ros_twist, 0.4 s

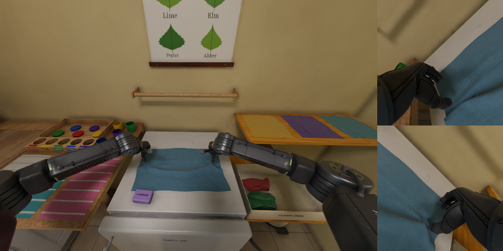R 582 -118 172, 2 0 -100, 100 0 2, 46, tips 13 10 105, 18 69 106, 3 69 105, -11 69 102, -23 71 92. L 584 214 173, 2 0 -100, -100 0 -2, 48, tips 12 -9 105, 18 -69 105, 4 -69 105, -11 -70 102, -23 -72 92. Base. Head 0 34. Camera 143 0 662, 82 0 -57, 0 -100 0

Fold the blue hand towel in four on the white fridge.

right_twist: {linear: {x: -0.013, y: -0.002, z: -0.008}, angular: {x: 0.00, y: 0.00, z: 0.00}}
right_gripper: {position: 0.059}
right_thumb: {thumb_x: 0.000, thumb_y: -0.014, thumb_z: 0.000}
right_index: {index_x: 0.000, index_y: 0.017, index_z: 0.000}
right_middle: {middle_x: 0.000, middle_y: 0.017, middle_z: 0.000}
right_ring: {ring_x: 0.000, ring_y: 0.016, ring_z: 0.000}
right_little: {little_x: 0.002, little_y: 0.010, little_z: -0.001}
left_twist: {linear: {x: -0.012, y: -0.002, z: -0.011}, angular: {x: 0.00, y: -0.02, z: 0.00}}
left_gripper: {position: 0.059}
left_thumb: {thumb_x: 0.000, thumb_y: 0.016, thumb_z: 0.000}
left_index: {index_x: 0.000, index_y: -0.014, index_z: 0.000}
left_middle: {middle_x: -0.001, middle_y: -0.015, middle_z: 0.000}
left_ring: {ring_x: 0.000, ring_y: -0.014, ring_z: 0.001}
left_little: {little_x: 0.001, little_y: -0.007, little_z: 0.000}
cmd_vel: {linear: {x: 0.000, y: 0.000}, angular: {z: 0.000}}
head: {pan: 0.00, tilt: 0.00}
